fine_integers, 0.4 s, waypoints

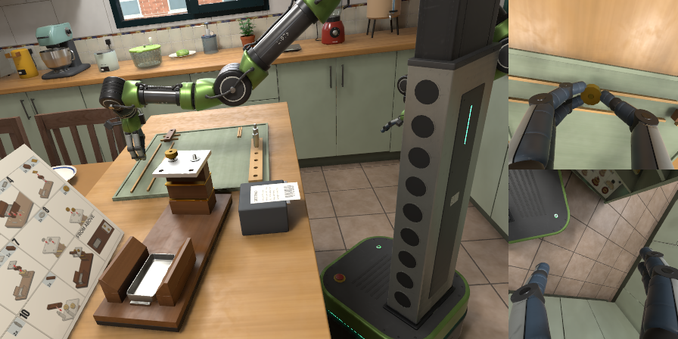R 151 -223 755, 42 -2 -91, 91 -4 42, 126, tips 0 -75 146, 12 74 147, -12 74 147. L 540 666 917, -1 0 -100, 82 -58 -1, 19, tips 0 17 144, 12 -18 146, -12 -19 147. Base. Camera -565 978 1386, 73 -50 -47, -61 -78 -11
15142,-22331,75463,20258,19288,4219,12610,0,-7487,14558,1151,7370,14671,-1151,7370,14671,54028,66572,91740,-27849,-14441,100,1878,0,1718,14416,1151,-1820,14645,-1152,-1919,14684,0,0,0

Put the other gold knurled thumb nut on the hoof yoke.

15106,-22322,75469,20250,19282,4231,12610,0,-7483,14560,1151,7360,14675,-1152,7360,14675,43111,70085,92792,-22564,-21708,275,405,0,-554,13406,1152,74,13847,-1151,112,13883,-13,15,-1
